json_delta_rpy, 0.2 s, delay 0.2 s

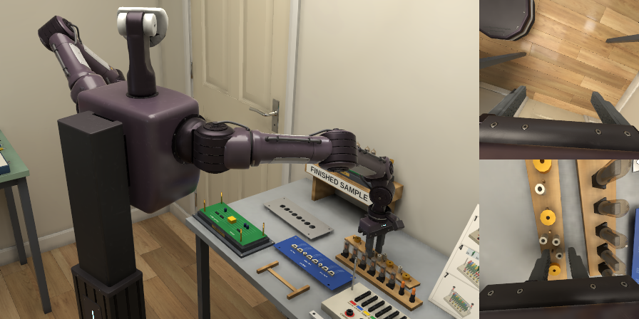R 551 -457 831, 0 0 -100, -93 38 0, 30. L 344 508 967, 0 0 -100, 0 100 0, 110. Base. Camera -716 -944 1741, 70 57 -42, 63 -77 1

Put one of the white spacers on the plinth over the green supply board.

{"right": {"grip": 0.00}}
